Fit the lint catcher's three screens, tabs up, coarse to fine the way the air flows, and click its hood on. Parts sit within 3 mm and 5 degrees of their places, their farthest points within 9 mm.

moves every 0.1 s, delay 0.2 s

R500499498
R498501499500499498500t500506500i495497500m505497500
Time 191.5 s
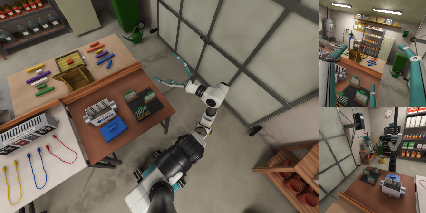C564 R508646369422507562561528574175t500404700i583548700m417548700e574728313

R496505499500497496500t500512500i490494500m510494500
R491512500501494491500t500511500i490494500m510494500
R486520500502491486500t500511500i491495500m509495500
R481526500502488482500t500511500i490495500m510495500
R479530500502486480500t500511500i491495500m509495500
R477532500502484479500t500511500i491495500m509495500
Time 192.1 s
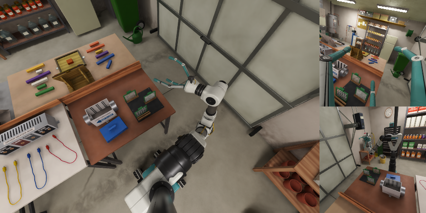C564 R505651370419515557559521578147t500421700i569540700m431540700e577726313

R476533499502483479500t500511500i491494500m509494500
R476533498503482480500t500511500i491494500m509494500
R475533497503482481500t500511500i490494500m510494500
R474534497503481482500t500511500i490495500m510495500
R474534497503481482500t500511500i490495500m510495500
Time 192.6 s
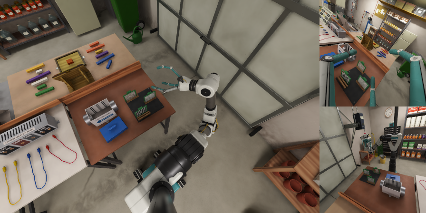C564 R495666369416537539544504590110t500440700i554531700m446531700e583720316

R473535497502480482500t500512500i490494500m510494500
R473534496502479483500t500512500i490494500m510494500
R473535495502479484500t500512500i490494500m510494500
R472535495502478485500t500512500i489494500m511494500
R472535495502478486500t500513500i489494500m511494500
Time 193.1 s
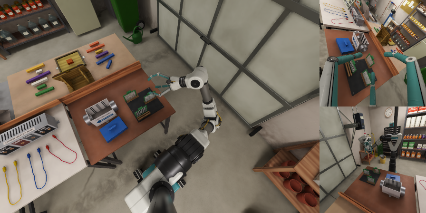C564 R485681366419556518517493598071t500460700i537521700m463521700e586711323

R472535495501477487500t500506500i489494500m511494500e493479524
R472536495501477488500t500505500i495497500m505497500
R472536495501477488500t500503499i498499499m502499499
R472537495500476489500t500508498i494496498m506496498
R472537495500476490500t500501500i498499500m501499500
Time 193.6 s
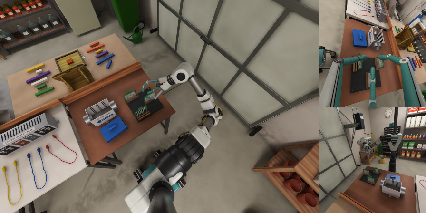C564 R473699363431572493481491598039t500475700i523513700m477513700e583702333

R472539495499476491500t500498501i500500501m500500501
R472540495499476491500
R474541495499478492500
R477541495499483494500e465514508
R483536496499488496500
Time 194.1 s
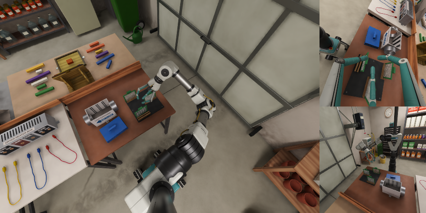C564 R464713360445579473452497588036t500476700i521512700m479512700e569701342

R490527496
R495518497
hold
hold
hold
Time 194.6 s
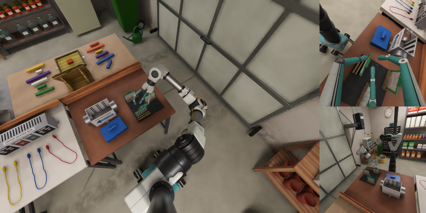C564 R460726359453581465440500580036t500476700i521512700m479512700e563705343

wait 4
R500497498
hold
hold
hold
R499499498
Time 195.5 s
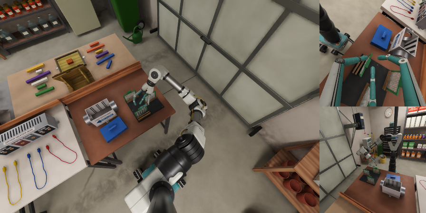C564 R460727359453581465440500580036t500476700i521512700m479512700e563705343

R500505498
R501512499
R502521499
R502527499
R501529499
R500525499
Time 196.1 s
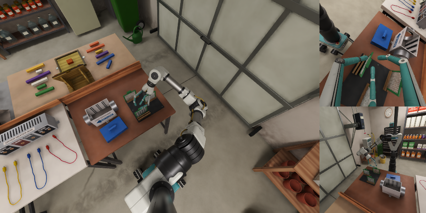C564 R460731359453581465440500580036t500476700i521512700m479512700e564707341

R500519499
R500512499
hold
R500502498
hold
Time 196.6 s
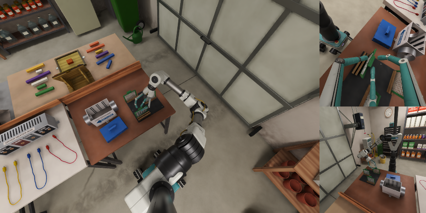C564 R460740359453581465440500580036t500476700i521512700m479512700e566709339

hold
hold
Rt500502501i497498501m503498501
hold
Rt500502501
Rt500503501i497498501m503498501
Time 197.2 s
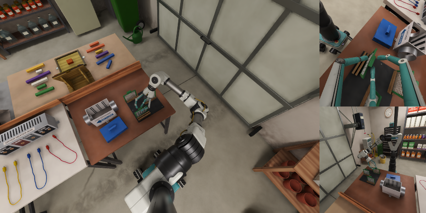C564 R460740359453581465440500580031t500478701i518510701m481511701e566709339

Rt500503500i497498500m503498500
Rt500505500i496498500m504498500
Rt500505499i495497499m505497499
Rt500505499i495497499
Rt500505499i495497499m505497499
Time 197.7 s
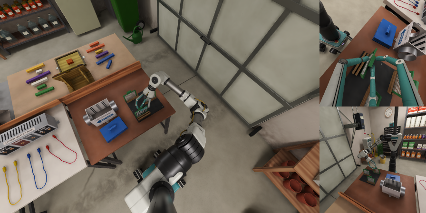C564 R460740359453581465440500580019t500483701i513508701m486508701e566709339

Rt500504500i496498499
Ri496497499m504498499
Rt500504500m504497499
Rt500505499m504497499
Rt500507498i496496499m504496499
Rt500508498m505496499
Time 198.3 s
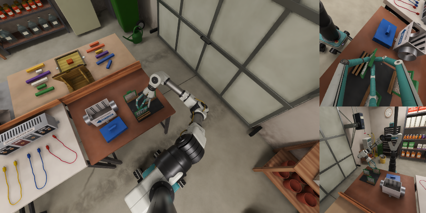C564 R460740359453581465440500580014t500486701i511507701m489507701e566709339

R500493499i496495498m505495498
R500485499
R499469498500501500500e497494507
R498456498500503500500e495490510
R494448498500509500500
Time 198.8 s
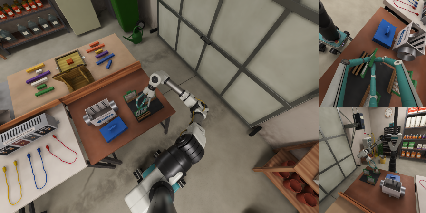C564 R460737359453581465441500580010t500486701i509506700m492506700e565708340

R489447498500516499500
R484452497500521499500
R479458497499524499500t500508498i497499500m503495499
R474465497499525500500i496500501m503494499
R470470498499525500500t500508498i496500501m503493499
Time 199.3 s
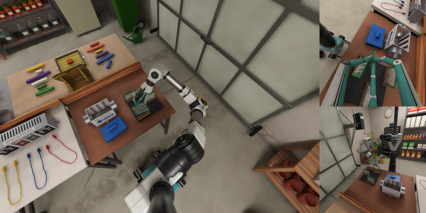C564 R454716360447582477462501592008t500489701i507504700m490507701e563703344

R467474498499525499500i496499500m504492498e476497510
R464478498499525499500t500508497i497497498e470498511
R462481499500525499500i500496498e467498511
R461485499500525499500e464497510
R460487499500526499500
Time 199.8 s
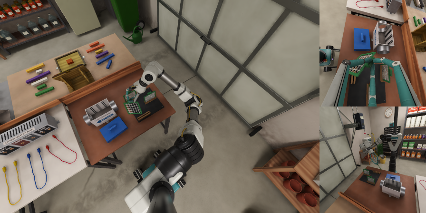C564 R441707361443582495495502600007t500490701i505504700m488506702e552701349

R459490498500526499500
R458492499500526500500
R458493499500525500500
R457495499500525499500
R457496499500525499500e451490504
